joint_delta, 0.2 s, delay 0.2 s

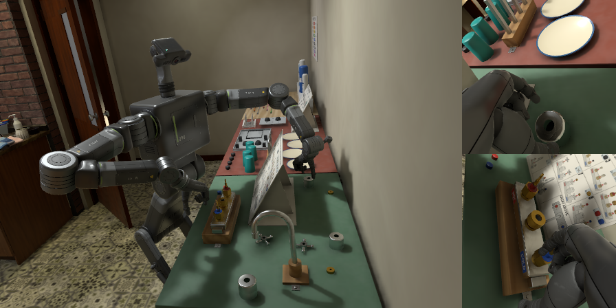R joints 88 80 -111 141 87 -41 -27, 233 -183 152, 1 0 -100, 14 99 0, 46, tips 15 5 124, 15 88 125, 6 44 76, -10 40 66, -21 39 59. L joints 91 40 -127 77 -85 93 12, 422 390 66, 10 17 -98, 88 -47 0, 40, tips 15 -9 124, 15 -85 125, 6 -44 74, -10 -40 66, -21 -39 60. Torso joints 374. Base. Camera 979 -911 747, -57 74 -36, 81 57 -11

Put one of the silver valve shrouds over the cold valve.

R477544514382543541480501t500500500i500500500m500500499r500500499l500500500 L499499500499500500500501t500500500i500500500m500500499r500500500l500500500 B500500500
